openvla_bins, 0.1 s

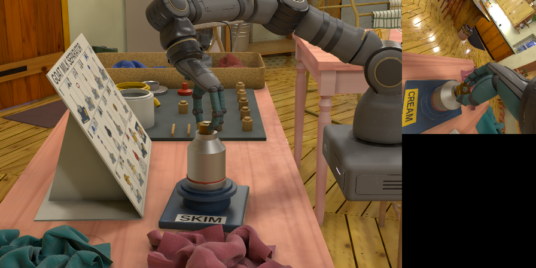R 12 -22 1206, 0 95 30, 59 24 -77, 31, tips 13 16 105, 18 59 106, 3 60 105. Base. Camera 1343, 0 -95 -31

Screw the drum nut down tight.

129 128 128 127 127 127 86 128 128 128 128 126 128 128 127 128 128 128 128
